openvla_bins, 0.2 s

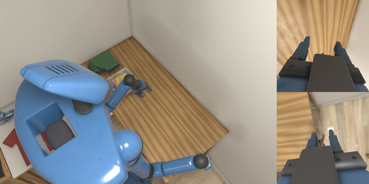R 394 414 1390, 33 27 90, 58 70 -42, 34. L 49 1 1620, 46 34 82, 83 -50 -26, 70. Base. Camera 2378, -5 -52 -85

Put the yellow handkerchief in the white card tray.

128 128 128 128 128 128 91 149 144 114 128 130 134 190 128 128 128
